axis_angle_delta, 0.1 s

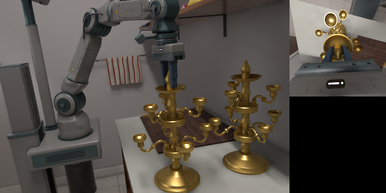R 422 -397 344, 0 0 -100, -29 96 0, 31. Base. Camera 210 -1083 479, 18 96 -23, 97 -20 -10

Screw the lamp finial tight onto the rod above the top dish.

position: 0.1 0.2 0.0; rotation: 0.00 -0.01 -1.00 18.2; gripper: 0.0
base: 0.0 0.0 0.0
